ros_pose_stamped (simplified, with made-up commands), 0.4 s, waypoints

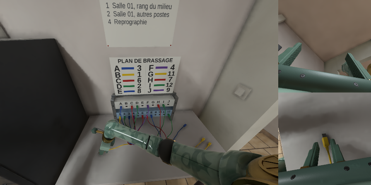R 491 42 863, 11 42 -90, 93 -36 -5, 28. L 219 349 1302, 0 -14 99, -90 -44 -6, 110. Base. Head -25 32. Camera 125 -38 1467, 77 -36 -53, -42 -91 0
right_pose: {position: {x: 0.4912, y: 0.0422, z: 0.8634}, orientation: {x: -0.807, y: -0.548, z: -0.166, w: 0.145}}
right_gripper: {position: 0.0279}
left_pose: {position: {x: 0.2190, y: 0.3486, z: 1.3015}, orientation: {x: 0.037, y: -0.060, z: 0.847, w: 0.527}}
left_gripper: {position: 0.1100}
base: {forward: 0.0000, left: 0.0000, turn_left: 0.000}
head: {pan: -0.437, tilt: 0.558}

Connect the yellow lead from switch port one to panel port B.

right_pose: {position: {x: 0.4989, y: 0.0547, z: 0.8468}, orientation: {x: -0.826, y: -0.524, z: -0.027, w: 0.205}}
left_pose: {position: {x: 0.2192, y: 0.3487, z: 1.3014}, orientation: {x: 0.037, y: -0.060, z: 0.847, w: 0.527}}
